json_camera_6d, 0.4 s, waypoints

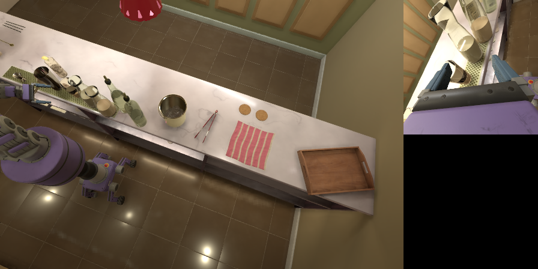R -1004 -263 1238, 82 -2 57, 4 100 -3, 94. Base. Camera 1339, 5 -34 -94
{"arm": {"position": [-1.004, -0.263, 1.238], "rotation": [0.570, -0.048, -0.820, 0.043, 0.999, -0.028], "gripper": 0.094}, "base": [0.000, 0.000, 0.000]}

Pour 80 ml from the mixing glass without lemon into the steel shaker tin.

{"arm": {"position": [-1.041, -0.278, 1.301], "rotation": [0.482, -0.268, -0.834, 0.307, 0.943, -0.126], "gripper": 0.094}, "base": [0.000, 0.000, 0.000]}
